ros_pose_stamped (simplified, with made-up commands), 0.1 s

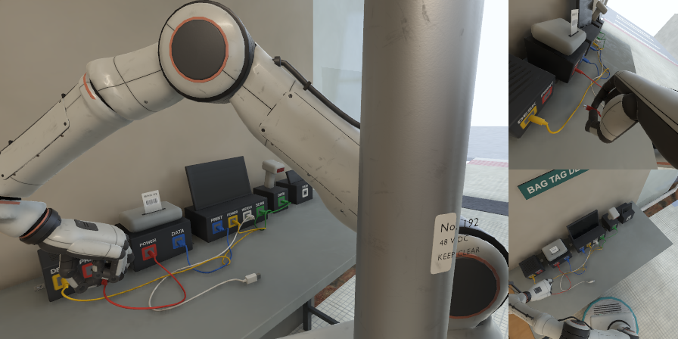R 422 482 910, 15 5 -99, 42 -91 1, 0, tips 25 55 153, 26 80 156, 9 64 89, -14 60 80, -31 59 72. Base. Camera -187 278 1268, 95 -23 -20, -24 -97 -5
pose: {position: {x: 0.4218, y: 0.4824, z: 0.9101}, orientation: {x: -0.974, y: -0.213, z: -0.079, w: 0.010}}
gripper: {position: 0.0000}
thumb: {thumb_x: 0.0249, thumb_y: 0.0551, thumb_z: 0.1530}
index: {index_x: 0.0260, index_y: 0.0797, index_z: 0.1555}
middle: {middle_x: 0.0094, middle_y: 0.0641, middle_z: 0.0893}
ring: {ring_x: -0.0140, ring_y: 0.0602, ring_z: 0.0796}
little: {little_x: -0.0312, little_y: 0.0594, little_z: 0.0719}
base: {forward: 0.0000, left: 0.0000, turn_left: 0.000}

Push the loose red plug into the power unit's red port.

pose: {position: {x: 0.4284, y: 0.4869, z: 0.9006}, orientation: {x: -0.977, y: -0.200, z: -0.076, w: 0.014}}
thumb: {thumb_x: 0.0287, thumb_y: 0.0794, thumb_z: 0.1383}
index: {index_x: 0.0313, index_y: 0.0559, index_z: 0.1399}
middle: {middle_x: 0.0094, middle_y: 0.0635, middle_z: 0.0896}
ring: {ring_x: -0.0142, ring_y: 0.0605, ring_z: 0.0794}
little: {little_x: -0.0304, little_y: 0.0591, little_z: 0.0722}
base: {forward: 0.0002, left: 0.0001, turn_left: 0.000}
